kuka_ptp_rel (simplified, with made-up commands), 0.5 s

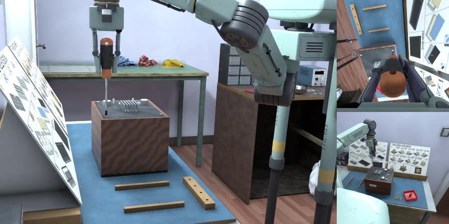R joints -51 122 79 72 62 108 -113, 755 76 305, 0 0 -100, 99 -11 0, 29. Torso joints 611. Base. Camera 869 1120 441, -25 -94 -24, -97 25 4

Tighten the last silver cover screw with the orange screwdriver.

PTP_REL {A1 1.04, A2 -4.20, A3 -5.06, A4 0.28, A5 5.16, A6 3.67, A7 44.92}
GRIP(0.0)
